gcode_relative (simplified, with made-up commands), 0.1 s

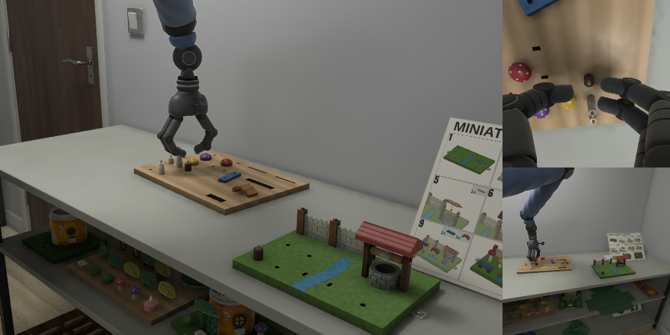R 591 -577 64, 0 -1 -100, -87 49 0, 32, tips 0 -28 159, 15 27 160, -15 27 160. Base. Camera -589 -1388 475, 85 44 -30, 47 -88 2

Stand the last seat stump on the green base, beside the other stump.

G91 G1 X-0.1 Y-0.3 Z-2.2 A0.0 B0.0 C0.0 S32.3
